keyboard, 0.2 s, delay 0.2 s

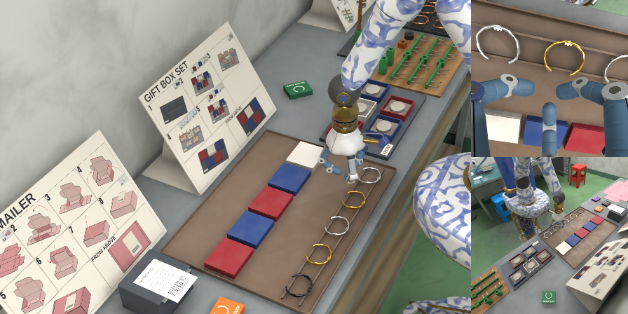R 206 1102 1259, 5 100 0, -75 4 -66, 25, tips 0 -27 133, 15 9 133, -15 9 133. Base. Camera 1172, -4 63 77, 100 6 0

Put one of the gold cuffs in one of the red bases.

> a15 s52 e4 l1 x9 thumb 0 5 0
